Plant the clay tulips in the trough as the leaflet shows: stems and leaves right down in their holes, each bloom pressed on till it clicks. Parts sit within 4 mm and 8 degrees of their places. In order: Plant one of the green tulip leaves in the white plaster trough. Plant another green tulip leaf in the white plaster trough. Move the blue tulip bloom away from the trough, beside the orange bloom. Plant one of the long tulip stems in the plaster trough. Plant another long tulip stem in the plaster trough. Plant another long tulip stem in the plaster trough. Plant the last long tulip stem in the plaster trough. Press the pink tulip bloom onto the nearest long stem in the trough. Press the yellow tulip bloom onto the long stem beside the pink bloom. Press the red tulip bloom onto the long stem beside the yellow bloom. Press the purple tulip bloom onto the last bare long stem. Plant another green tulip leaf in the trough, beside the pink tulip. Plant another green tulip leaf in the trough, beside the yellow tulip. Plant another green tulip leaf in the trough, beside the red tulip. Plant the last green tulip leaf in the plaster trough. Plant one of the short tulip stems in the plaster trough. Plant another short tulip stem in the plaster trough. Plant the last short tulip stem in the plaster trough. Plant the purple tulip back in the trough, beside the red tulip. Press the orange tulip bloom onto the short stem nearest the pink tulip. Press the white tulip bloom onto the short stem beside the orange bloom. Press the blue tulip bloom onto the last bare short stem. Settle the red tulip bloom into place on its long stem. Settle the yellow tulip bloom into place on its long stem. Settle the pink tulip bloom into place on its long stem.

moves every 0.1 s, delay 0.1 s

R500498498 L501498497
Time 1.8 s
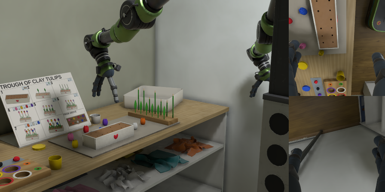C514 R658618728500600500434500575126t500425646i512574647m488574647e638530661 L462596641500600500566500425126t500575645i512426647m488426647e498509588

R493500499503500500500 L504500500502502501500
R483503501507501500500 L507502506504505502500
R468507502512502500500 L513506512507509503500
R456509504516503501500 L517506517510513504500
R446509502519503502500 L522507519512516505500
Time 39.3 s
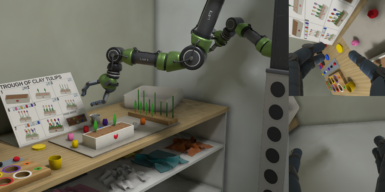C514 R590551803440512579492401509126t500425646i512574647m488574647e672558697 L439604666422562500562578495043t500530645i512470646m488471647e555554641

L496497494509480504500
L497498495509479504500
L497499495509479504500
L498500495509479504500
L499501495509480504500
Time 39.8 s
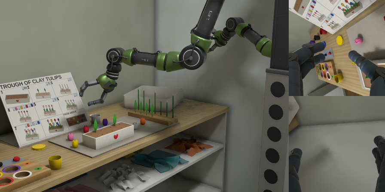C514 R590551803440512579492401509126t500425646i512574647m488574647e672558697 L437604663421559483554580525043t500530645i512470646m488471647e554553642

L500501496509480503500
L501502496510481502500
L502501497507487501500
hold
hold
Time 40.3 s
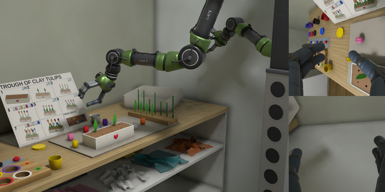C514 R590551803440512579492401509126t500425646i512574647m488574647e672558697 L437605661425559470542577547043t500530645i512470646m488471647e553553642

L501499500
hold
hold
L501501499504493501500
L502502498508486502500
L503504497510481502500
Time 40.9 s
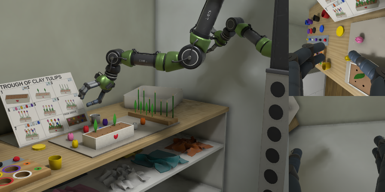C514 R590551803440512579492401509126t500425646i512574647m488574647e672558697 L437605661427560467538576554043t500530645i512470646m488471647e553553642

L504505497511480502500
L505506498511480502500
L505507499511480502500
L505507500511481501500
L505507501512481501500
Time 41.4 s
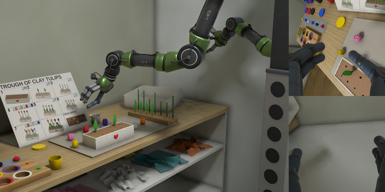C514 R590551803440512579492401509126t500425646i512574647m488574647e672558697 L439608660437564456516566574043t500530645i512470646m488471647e552553643

L506508502512481500500
L507510504513481500500
L508510505513481500500
L508511506513481500500
L508512507513481500500
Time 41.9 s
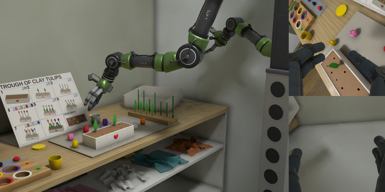C514 R590551803440512579492401509126t500425646i512574647m488574647e672558697 L442613661451573453493550586043t500530645i512470646m488471647e551552644

L508512507513482499500
L508512507513482499500
L508512508513482499500
L507513509513481500500
L507514510514482499500
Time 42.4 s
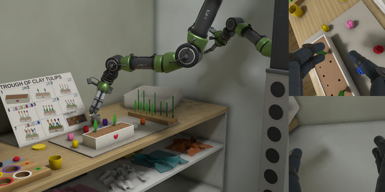C514 R590551803440512579492401509126t500425646i512574647m488574647e672558697 L445619665465583456468533589043t500530645i512470646m488471647e550552644

L507514511514482499500
L507514513515483498500
L507515514515483498500
L507516515515483498500
L507516515515483498500
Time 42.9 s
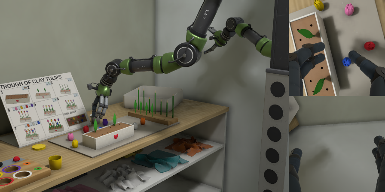C514 R590551803440512579492401509126t500425646i512574647m488574647e672558697 L448626671478592468446516582043t500530645i512470646m488471647e549551645

L506516516514483498500
L506516515514483498500
L506515515514484498500
L506513512512487498500
L505509509509490499500
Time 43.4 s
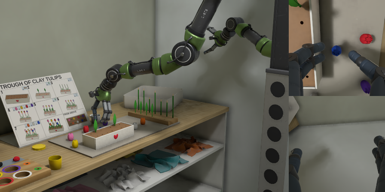C514 R590551803440512579492401509126t500425646i512574647m488574647e672558697 L450633678486597482428503570043t500530645i512470646m488471647e547550646

L503505505505494499500
hold
hold
hold
L500506498
L500514496
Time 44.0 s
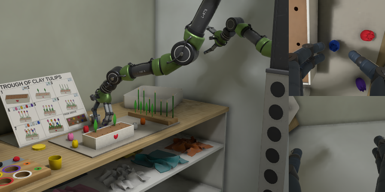C514 R590551803440512579492401509126t500425646i512574647m488574647e672558697 L451635680489599487424500564043t500530645i512470646m488471647e546550646

L500520496
L500520497
L501520498
L502519498
L503515497m500496500
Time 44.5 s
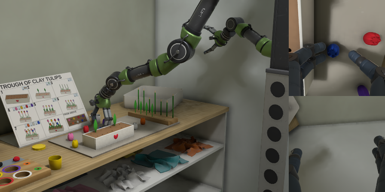C514 R590551803440512579492401509126t500425646i512574647m488574647e672558697 L450642679489598487424500565041t500530645i512472646m488473646e541547648

Li500498501m500495501
hold
Li500497501m500494501
hold
L504501498
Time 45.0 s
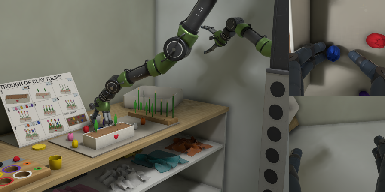C514 R590551803440512579492401509126t500425646i512574647m488574647e672558697 L450645679490599486423501564042t500530645i512471647m488472647e539546649

Lm500495500
hold
hold
Li500499499
hold
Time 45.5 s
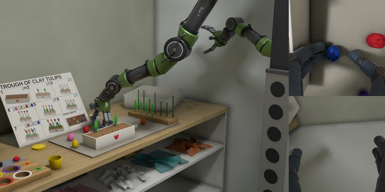C514 R590551803440512579492401509126t500425646i512574647m488574647e672558697 L450645679489599486423501564043t500530645i512470647m488470647e539546649

Lt500499500i500502499m500499500
Lt500495500i500505500m500505500
hold
Lt500495500m500505500
Lt500495500i500504500m500505500
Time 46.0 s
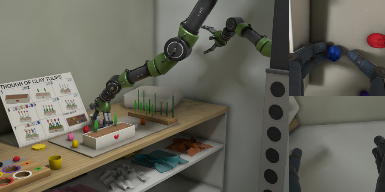C514 R590551803440512579492401509126t500425646i512574647m488574647e672558697 L450646679489599487423501564036t500527645i512473646m488473647e539546649

Lt500495500i500505500m500505500
Lt500495500m500505500
L501499500500500501500t500495500i500504500m500505500
Lt500495500i500504500m500505500
Lt500495500i500504500m500505500
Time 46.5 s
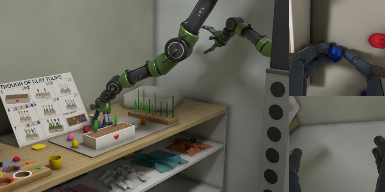C514 R590551803440512579492401509126t500425646i512574647m488574647e672558697 L450646678489598487424500564022t500519645i512479646m488481647e540547648

Lt500501500i500504500m500501500
Lt500498499i500501500m500502499
Lt500485494i500510497m500512496
Lt500473486i500518492m500521491
Lt500472485i500521491m500523490
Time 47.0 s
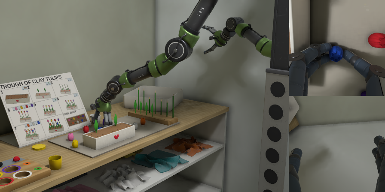C514 R590551803440512579492401509126t500425646i512574647m488574647e672558697 L450646679489598487424500564017t500517645i512482647m488482647e540547648

L501496499i500521491m500523490
L502492499t500476488i500522491m500524490
L503482499
L503472501
L506470512500504500500
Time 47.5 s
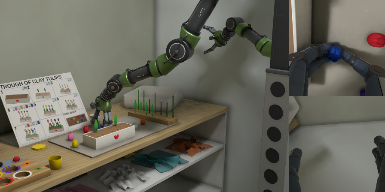C514 R590551803440512579492401509126t500425646i512574647m488574647e672558697 L450643678488598487424500565015t500515644i512482646m488483647e542548648

L510473526500509500500t500475487i500522490m500524489
L516481542500514500500t500473486i500524489m500526488
L521488553500517500500
L529495557500519500500
L538501554500521500500
